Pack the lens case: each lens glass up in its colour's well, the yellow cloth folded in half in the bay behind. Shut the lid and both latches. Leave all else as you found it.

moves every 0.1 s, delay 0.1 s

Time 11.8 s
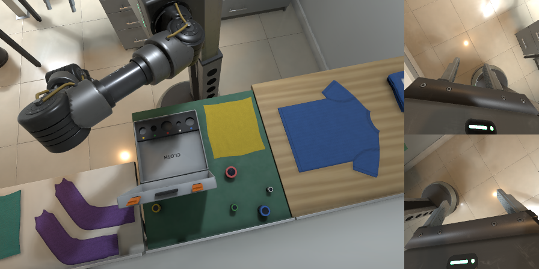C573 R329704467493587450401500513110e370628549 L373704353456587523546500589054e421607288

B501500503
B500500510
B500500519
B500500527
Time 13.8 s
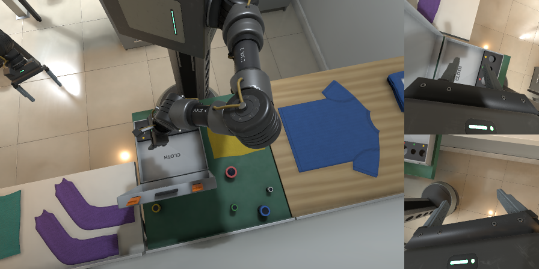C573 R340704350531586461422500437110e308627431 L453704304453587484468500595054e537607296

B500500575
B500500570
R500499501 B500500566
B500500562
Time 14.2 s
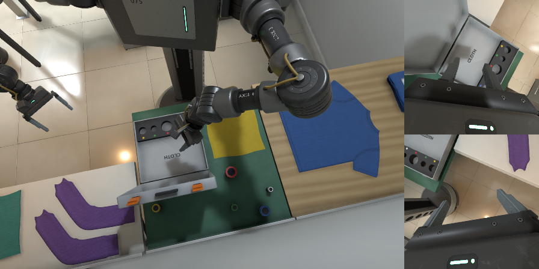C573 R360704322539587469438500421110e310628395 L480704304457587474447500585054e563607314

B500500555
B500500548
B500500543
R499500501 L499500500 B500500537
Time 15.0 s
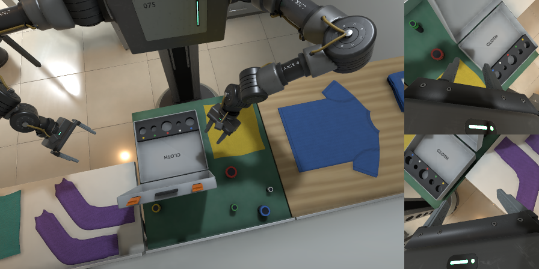C573 R387704299546587479459500409110e319628361 L508704310465587464428500569054e584607337

L499500500 B508500501
B523500499
R501501497 B538500499
B545500500
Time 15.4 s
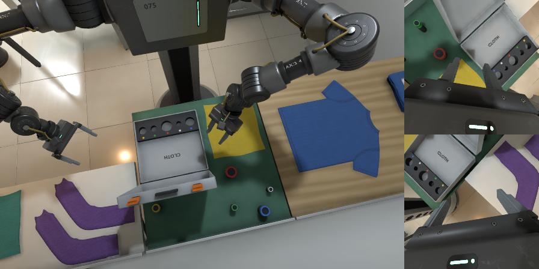C573 R388703294546586479460499408110e321628352 L510703305466586463428501569054e586607328

B544500500
B536500500
B521500500
hold
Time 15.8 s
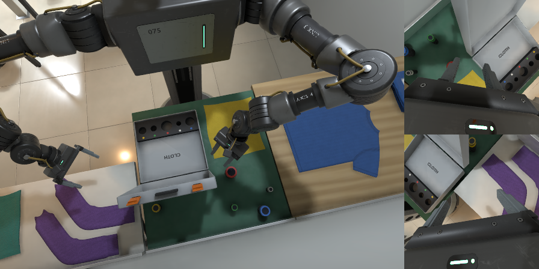C573 R392705274546587480460500408110e324628336 L514705285465587464428499569054e589607314

hold
hold
hold
hold
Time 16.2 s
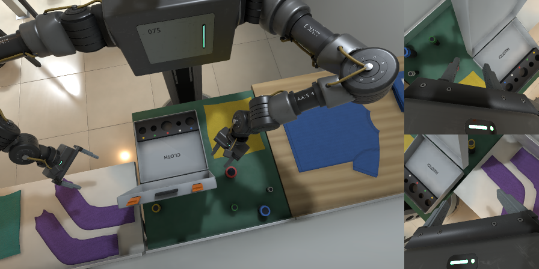C573 R392704276546586479460500408110e324628337 L513704287466586463428500569054e589607314

hold
hold
hold
L502503496
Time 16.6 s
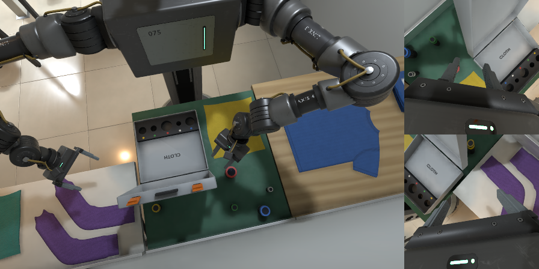C573 R392704275546586480460500408110e324628337 L514704286466587464428500569054e589607314

L505509487499500501500
L508518475498499502500
L512525466496499503500e519540505
L516532458495498505500
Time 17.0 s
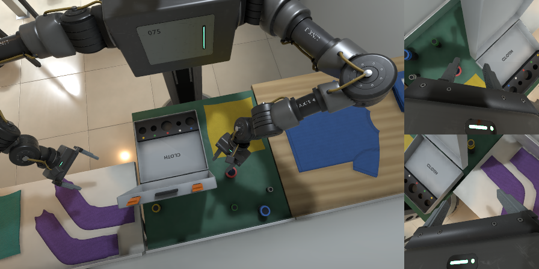C573 R392704275546586480460500408110e324628337 L516709279464585462427500569054e593617315

L519536451494498506500
L519538448493498506500
L519538449493498506500
L517534454493499506500
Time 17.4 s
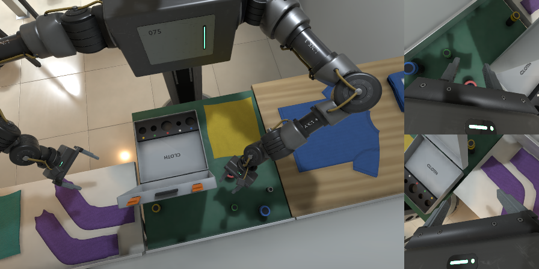C573 R392704275546586480460500408110e324628337 L524725258459579454425500567054e597637317

L515528461493499506500
L511519473494499505500
L507511484496499503500
L503505492e496505499
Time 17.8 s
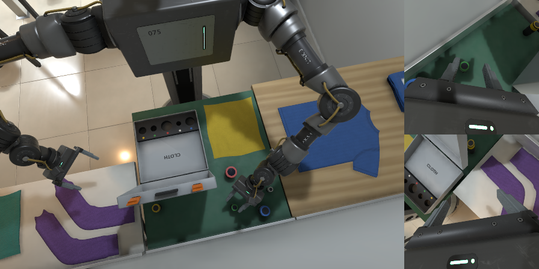C573 R392704275546586480460500408110e324628337 L529736244454572448425500566054e595648317

Le498499499
hold
hold
hold
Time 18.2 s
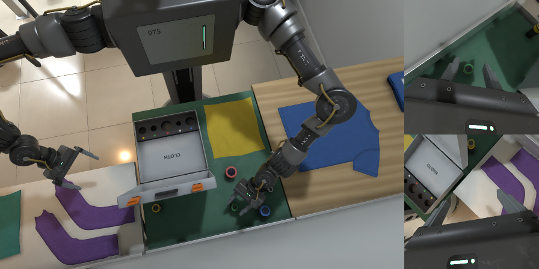C573 R392704275546586480460500408110e324628337 L530737243454571447424500566054e595648317

hold
L500504500
L500509499
L500517499
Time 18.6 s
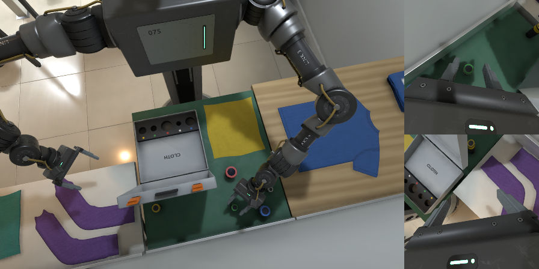C573 R392704275546586480460500408110e324628337 L530738242454571447424500565054e594649317

L501522499
L501520499499500500500
L501513499
L500506500
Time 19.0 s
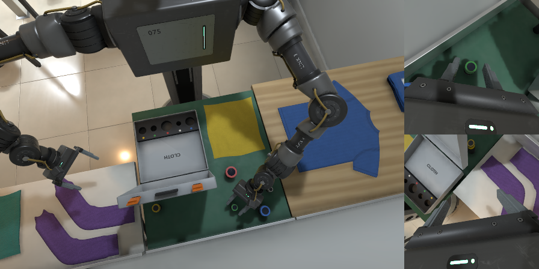C573 R392704275546586480460500408110e324628337 L530746242454570446425500566054e591655317

hold
hold
L500500500500500500465
hold
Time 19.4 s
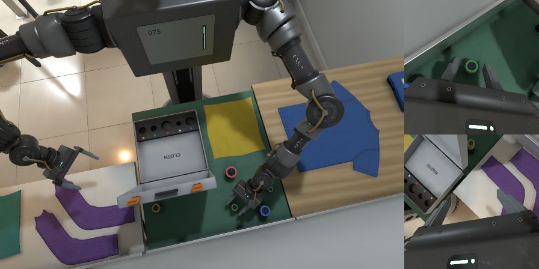C573 R392704275546586480460500408110e324628337 L530747242454570446424500566054e591656317

hold
hold
hold
hold
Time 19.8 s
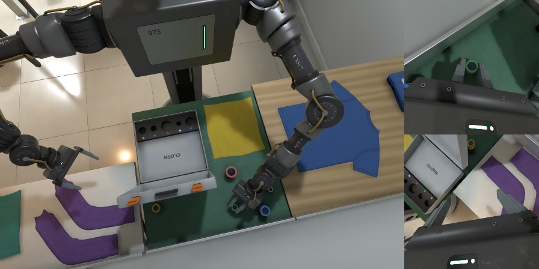C573 R392704275546586480460500408110e324628337 L530747242454570446424500566026e591656317

L500499501
L500493501
L501486500
L500480501
L499478505
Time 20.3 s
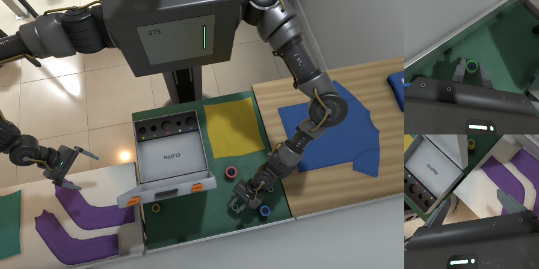C573 R392704275546586480460500408110e324628337 L530742242454570446424500566026e593652317

L495480517500501500500
L491485530500503500500e514487506
L487489542500504500500e516489509
L484492549501504500500e515494510
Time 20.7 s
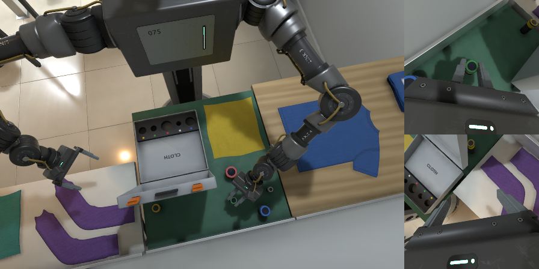C573 R392704275546586480460500408110e324628337 L526735254452570447427501568026e599646320

L481493551501504501500
L478495551500505501500e513508513
L475496550500506500500e509512511
L473496548500506500500
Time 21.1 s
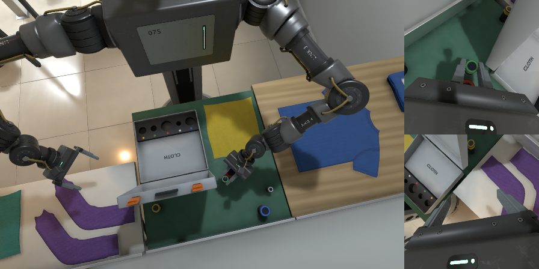C573 R392704275546586480460500408110e324628337 L517732275449570451431500573026e604649325

L469497546500506500500
L465497543500505500500
L462497539500505500500
L459497538500506500500e476514486
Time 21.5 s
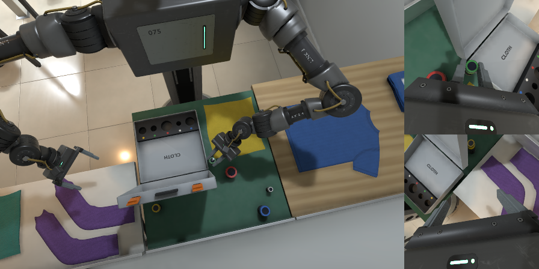C573 R392704275546586480460500408110e324628337 L502731294445571455437501578026e600655323

L457497534500506501500e470514483
L455498533501506501500
L454498531501505500500
L453498529500505500500
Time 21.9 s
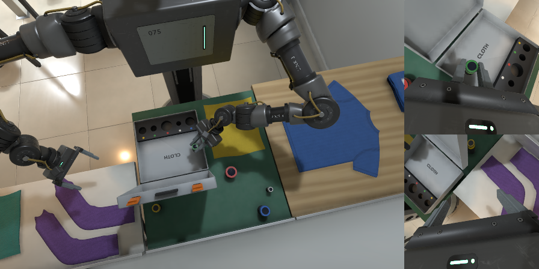C573 R392704275546586480460500408110e324628337 L483730308441571460444500583026e585661315

L453497528500505500500
L452497528500504500500e444509483
L452497528500504500500e439504484
L453498527500504500500
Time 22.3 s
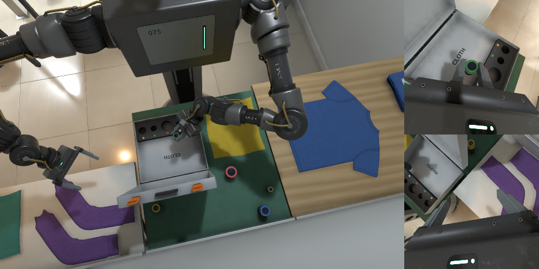C573 R392704275546586480460500408110e324628337 L462729319439570464449500586026e563666308

L452499528500504500500
L454500527500503500500
L459502523500503500500
L465505519
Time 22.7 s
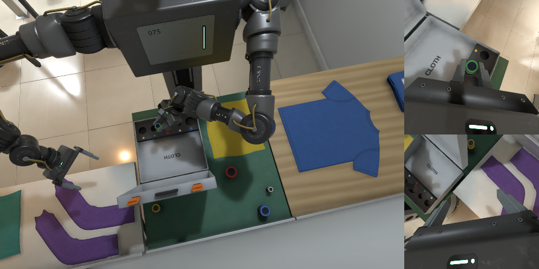C573 R392704275546586480460500408110e324628337 L442729330437570467454500589026e538669307

L479511512500501500500e479515509
L492516505500501500500e499519510
L499517502e507516508
L501514500e508514508
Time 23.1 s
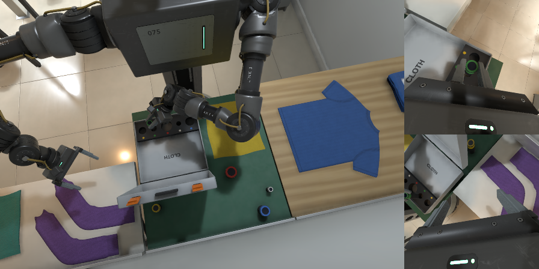C573 R392704275546586480460500408110e324628337 L436735333437571468455500589026e534676311

L501508500e506509505
hold
hold
hold
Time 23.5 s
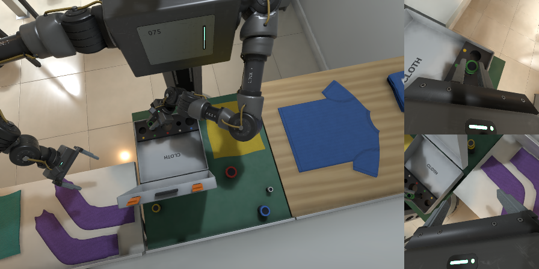C573 R392704275546586480460500408110e324628337 L436738333437570468455500589026e535678312

hold
hold
L501501500
L501502500
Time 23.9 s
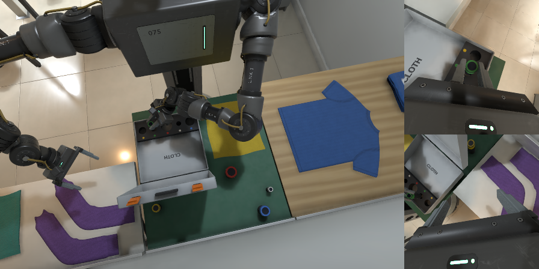C573 R392704275546586480460500408110e324628337 L437738333437570468455500589026e535678312

L500503500
L500504500
L500505500e502505503
L501505500e505508505
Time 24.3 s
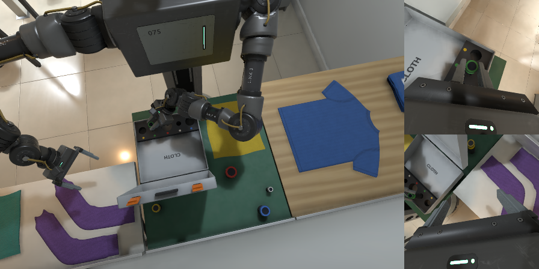C573 R392704275546586480460500408110e324628337 L437739333437570468455500589026e536679313

L500505500e505510506
L500505500e504509506
L501505500e504506504
L501504500
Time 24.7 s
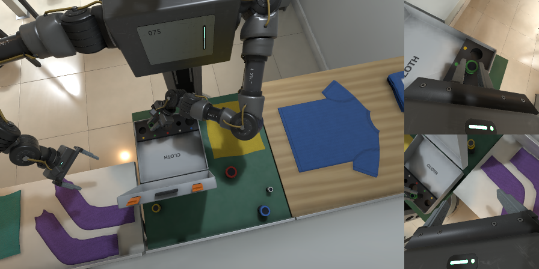C573 R392704275546586480460500408110e324628337 L437742333437570468455500589026e538683315

L500505500
L500505500
L500505500
L500504500500500500510
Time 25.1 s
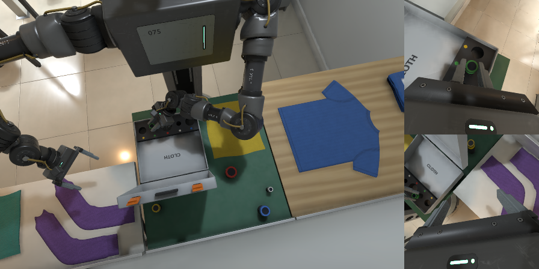C573 R392704275546586480460500408110e324628337 L437744333437570468455500589026e537683316

L500502501500500500509
hold
hold
hold
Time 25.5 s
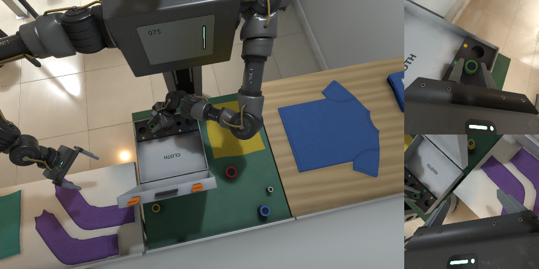C573 R392704275546586480460500408110e324628337 L437744333437570468455500589035e537683316

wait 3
L501494500
L501487500
L502483499
L504482496500500499540
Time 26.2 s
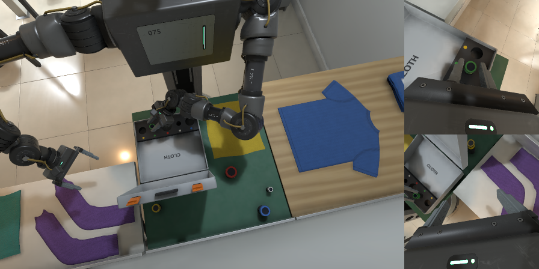C573 R392704275546586480460500408110e324628337 L437740333437570468455500589035e538682315

L514487491500501499540
L527495484501502499540
L540502476501502499533
L550505471500502499500
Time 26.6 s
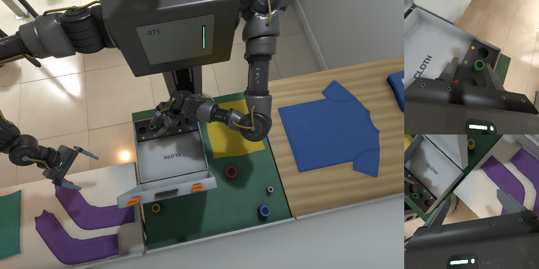C573 R392704275546586480460500408110e324628337 L448737327437572470457500590074e550677312

L556507469500503500500
L557506469500503500500
L557504470500502500500
L558502471500502501500e557475513
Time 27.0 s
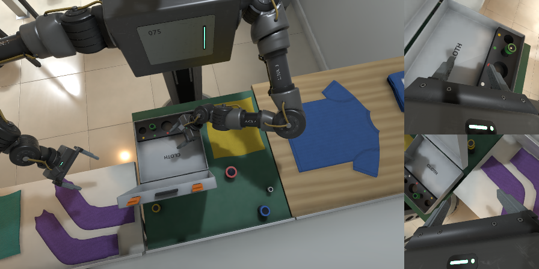C573 R392704275546586480460500408110e324628337 L472739314436572472460500592078e576669315

L559500470500502501500e555473516
L559497469500502501500e550472518
L558497469500503501500e543474519
L557497468499503501500e537475519
